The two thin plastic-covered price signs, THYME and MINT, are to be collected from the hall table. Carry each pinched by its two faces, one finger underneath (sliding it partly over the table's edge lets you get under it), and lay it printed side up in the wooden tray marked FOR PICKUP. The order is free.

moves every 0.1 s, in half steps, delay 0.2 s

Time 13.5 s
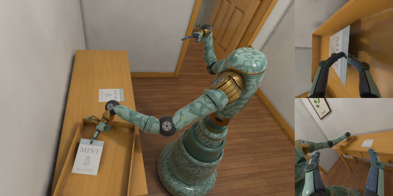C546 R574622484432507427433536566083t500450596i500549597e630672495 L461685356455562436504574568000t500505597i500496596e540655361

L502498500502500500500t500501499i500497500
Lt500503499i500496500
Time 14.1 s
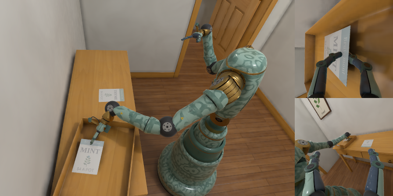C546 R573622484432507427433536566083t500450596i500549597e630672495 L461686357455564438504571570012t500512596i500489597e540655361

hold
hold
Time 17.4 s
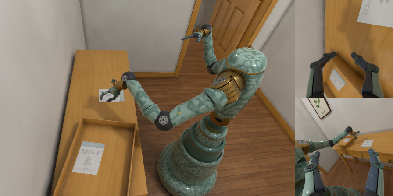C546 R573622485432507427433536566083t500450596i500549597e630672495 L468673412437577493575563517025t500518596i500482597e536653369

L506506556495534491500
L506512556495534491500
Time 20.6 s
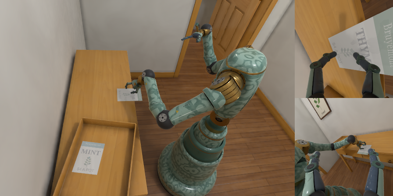C546 R574622485432507427433536566083t500450596i500549597e630672495 L498684442442579520575561474030t500523597i500482597e541663374

L562500506511498532500
L562500506511498532500
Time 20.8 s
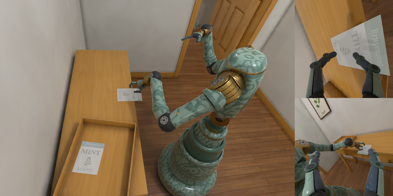C546 R574622485432507427433536566083t500450596i500549597e630672495 L504683443433571523567571477027t500520597i500482597e544665372

L560500505511498534500
L554506504511498534500
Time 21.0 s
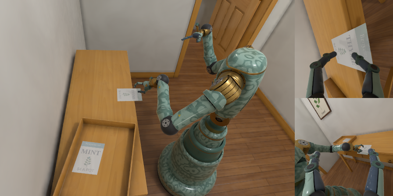C546 R574622485432507427433536566083t500450596i500549597e630672495 L510683443425561525558579481026t500519596i500482597e547668371

L542514503511496532500
L524528500511496532500e525518498
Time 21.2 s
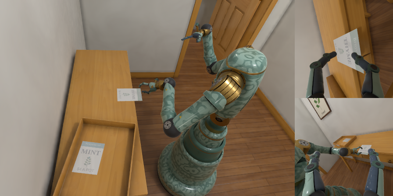C546 R574622485432507427433536566083t500450596i500549597e630672495 L516684444418550526548587484026t500519596i500482597e551671370

L509540497509496532500
L501536496508496528500
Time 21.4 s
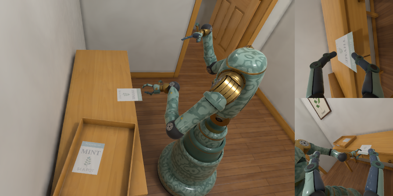C546 R574622485432507427433536566083t500450596i500549597e630672495 L519687444412539527537592489026t500519596i500482597e554674370

L501528496505498519500
L500514498502498510500
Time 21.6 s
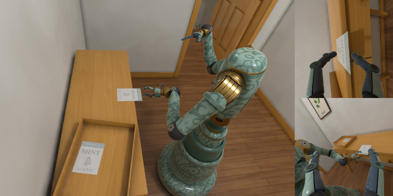C546 R574622485432507427433536566083t500450596i500549597e630672495 L519691444407527526526596493026t500519596i500482597e556675370

hold
hold
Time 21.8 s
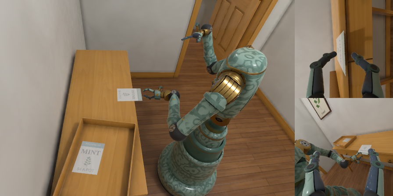C546 R574622485432507427433536566083t500450596i500549597e630672495 L519693444406524526523597493026t500519596i500482597e557676370

L494500497503502507500t500495500i500505500
L485502494506502515500
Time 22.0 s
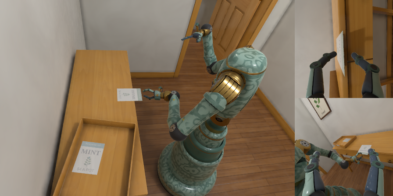C546 R574622485432507427433536566083t500450596i500549597e630672495 L519693444406524526523597493026t500519596i500482597e557676370

L479502491507502523500t500499500i500502500
L475502490506504527500t500494498i500509497
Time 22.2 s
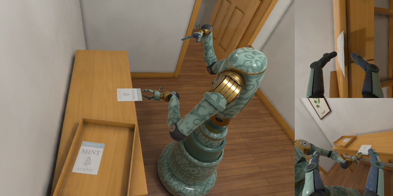C546 R574622485432507427433536566083t500450596i500549597e630672495 L517693443406519527518598495020t500516596i500485597e557676369

L477502492507504523500t500499500i500501500
L483500495505502517500t500494498i500508497
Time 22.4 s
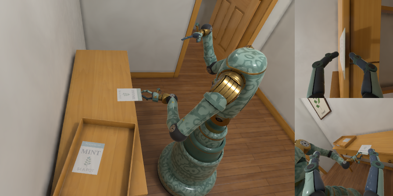C546 R574622485432507427433536566083t500450596i500549597e630672495 L514693442405508529508600497018t500515596i500486596e557675368

L492500497t500501501i500497501
L500500498502500502500
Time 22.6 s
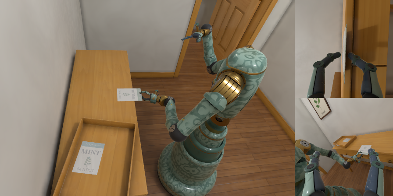C546 R574622485432507427433536566083t500450596i500549597e630672495 L512693442404501530501600499012t500512596i500489596e557675369

hold
Lt500496500i500503501
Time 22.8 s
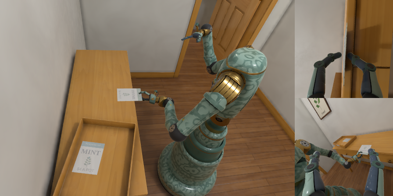C546 R574622485432507427433536566083t500450596i500549597e630672495 L512693442404500530500600500013t500512596i500489596e557675369

L500498500t500495500
Lt500495500
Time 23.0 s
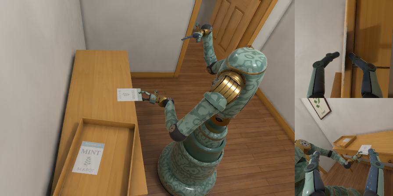C546 R574622485432507427433536566083t500450596i500549597e630672495 L512693442404500530500600500014t500513596i500487596e557675369

Lt500495500i500505500
Lt500495500i500505500
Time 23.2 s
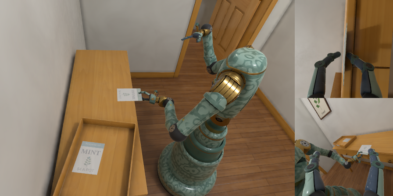C546 R574622485432507427433536566083t500450596i500549597e630672495 L512693442404500530500600500007t500509596i500491597e557675369

Lt500495500i500505500
Lt500496500i500505500
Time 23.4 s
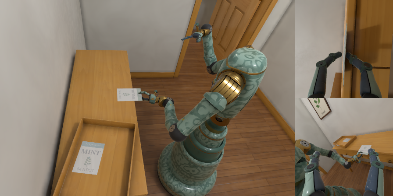C546 R574622485432507427433536566083t500450596i500549597e630672495 L512693442404500530500600500002t500506596i500493597e557675369

Lt500497498i500506497
Lt500492495i500513492
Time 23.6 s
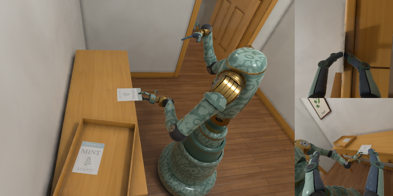C546 R574622485432507427433536566083t500450596i500549597e630672495 L512693442404500530500600500000t500504597i500495598e557675369

Lt500487492i500519487
hold
L502496498i500517490
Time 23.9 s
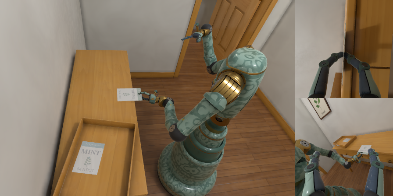C546 R574622485432507427433536566083t500450596i500549597e630672495 L512693442404500530500600500000t500504596i500496596e557675369

L503478496
L503456492
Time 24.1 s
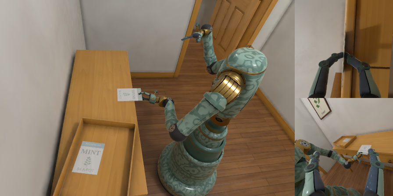C546 R574622485432507427433536566083t500450596i500549597e630672495 L512693442404500530500600500000t500503596i500497596e557675369

L502434490e480480483
L502422488e476476482
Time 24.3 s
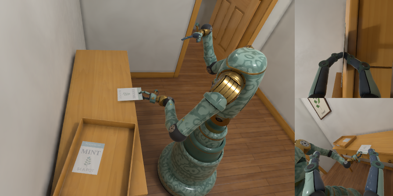C546 R574622485432507427433536566083t500450596i500549597e630672495 L512687441404500530500600500000t500503596i500496596e556674367

L504432490e482480487
L503448492
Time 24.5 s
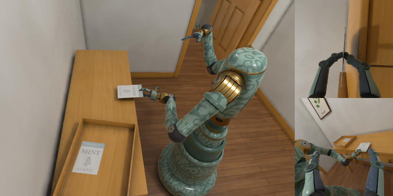C546 R574622485432507427433536566083t500450596i500549597e630672495 L512681440404500530500600500000t500503596i500496596e553672365

L501472496
L500490498
